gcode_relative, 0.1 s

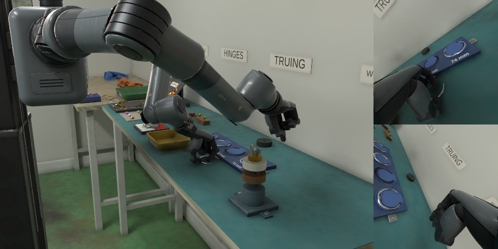R 646 -248 128, 37 -1 -93, 69 68 26, 0, tips 23 43 81, 23 47 124, 6 43 75, -13 41 67. L 468 -60 0, 3 1 -100, -91 -42 -3, 6, tips 16 -30 108, 25 -61 109, 6 -44 74, -13 -40 66. Camera 154 -1088 433, 23 93 -27, 97 -25 -1

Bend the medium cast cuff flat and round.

T1 G91 G1 X0.1 Y0.1 Z0.0
T2 G91 G1 X-2.8 Y-0.7 Z-0.1 A0.0 B0.0 C0.0 S0.0
